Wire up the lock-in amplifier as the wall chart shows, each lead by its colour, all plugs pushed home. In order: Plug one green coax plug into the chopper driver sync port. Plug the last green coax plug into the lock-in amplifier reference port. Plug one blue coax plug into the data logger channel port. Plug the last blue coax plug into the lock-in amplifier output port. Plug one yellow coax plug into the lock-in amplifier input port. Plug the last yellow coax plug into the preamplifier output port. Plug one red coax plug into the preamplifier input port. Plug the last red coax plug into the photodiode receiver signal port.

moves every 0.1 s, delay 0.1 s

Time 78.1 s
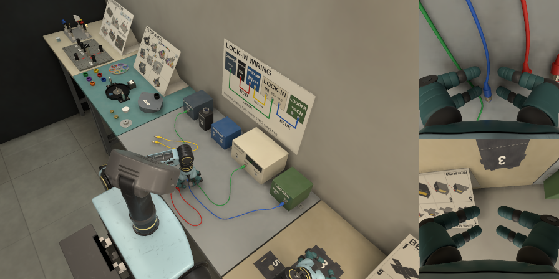C546 R597753348571557540451500587024t519480609i519520609m481519609r481480609e547700254 L477803466500600500403500474019t519517608i519482609m481482609r481518609e404750441

Lt500496501i500504501m500504501r500496501
Lt500496501i500504501m500504501r500496501
Lt500496501i500504501m500504501r500496501
Lt500495500i500505500m500505500r500495500
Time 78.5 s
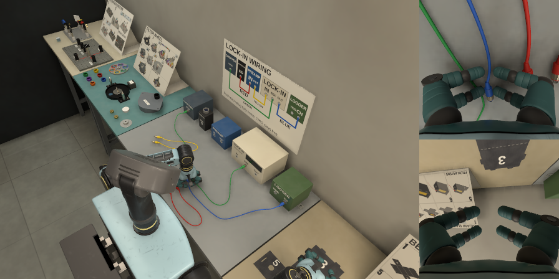C546 R597753348572557540451500587024t519480609i519520609m481519609r481480609e547700253 L477803466500600501403500474008t519512609i519487609m481486609r481513609e404750441

Lt500495500i500505500m500499500r500501500
Lt500495500i500505500m500499500
Lt500495500i500505500
Lt500495500i500505500
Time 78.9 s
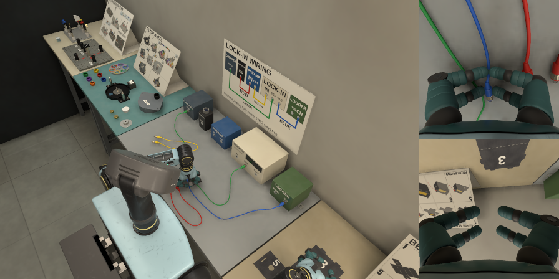C546 R597753348572557540451500587024t519480609i519520609m481519609r481480609e547700253 L477803466500600500403500474000t519506609i519492609m481486609r481513609e404750441

L499501500t500499499i500501499m500501500r500499499
L499497500t500498498i500504497m500504498r500495498
L499490500t500497497i500505496m500505497r500494497
L499483500m500505498
